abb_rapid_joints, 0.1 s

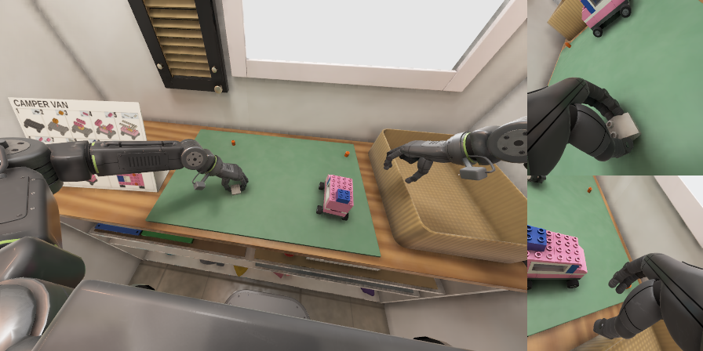R joints 123 79 -122 115 100 -51 -9, 473 -298 183, 1 0 -100, 76 65 0, 44, tips 12 11 105, 20 67 106, 6 67 105, -9 34 55, -18 33 50. L joints 86 58 -109 110 95 -34 -25, 461 159 27, 0 0 -100, -36 93 0, 27, tips 13 -19 104, 20 -58 105, 5 -58 105, -9 -34 54, -18 -33 49. Torso joints 675. Base. Head 8 51. Camera 128 11 539, 62 9 -78, 15 -99 0
T_ROB_R: MoveAbsJ [123.0,79.5,-121.7,115.0,100.2,-51.3,-8.5], vmax, fine, tool0;
T_ROB_R: g_MoveTo 43.8;
T_ROB_R: Set_thumb [12.5,10.8,104.8];
T_ROB_R: Set_index [19.7,67.1,105.6];
T_ROB_R: Set_middle [5.7,67.3,105.4];
T_ROB_R: Set_ring [-8.6,34.1,55.3];
T_ROB_R: Set_little [-17.7,32.5,49.5];
T_ROB_L: MoveAbsJ [85.8,58.3,-109.3,110.1,95.3,-34.4,-25.1], vmax, fine, tool0;
T_ROB_L: g_MoveTo 27.1;
T_ROB_L: Set_thumb [12.6,-18.6,104.0];
T_ROB_L: Set_index [19.7,-58.4,105.0];
T_ROB_L: Set_middle [5.5,-58.1,105.1];
T_ROB_L: Set_ring [-8.6,-34.4,53.6];
T_ROB_L: Set_little [-18.2,-33.0,48.8];
Set_torso [674.8];
Set_base [0.0,0.0,0.0];
Set_head [8.5,51.3];

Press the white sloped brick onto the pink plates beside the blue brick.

T_ROB_R: g_MoveTo 43.7;
T_ROB_R: Set_thumb [12.6,10.6,104.8];
T_ROB_R: Set_index [19.6,66.6,105.6];
T_ROB_R: Set_middle [5.7,66.8,105.3];
T_ROB_R: Set_ring [-8.7,34.1,54.9];
T_ROB_R: Set_little [-17.5,32.3,49.3];
T_ROB_L: MoveAbsJ [86.0,58.3,-109.2,110.2,95.3,-34.5,-24.9], vmax, fine, tool0;
T_ROB_L: g_MoveTo 12.1;
T_ROB_L: Set_thumb [14.5,-38.6,99.1];
T_ROB_L: Set_index [18.7,-48.4,103.0];
T_ROB_L: Set_middle [4.5,-47.1,102.1];
T_ROB_L: Set_ring [-8.6,-34.4,51.6];
T_ROB_L: Set_little [-17.2,-34.0,46.8];
Set_head [8.4,51.3];
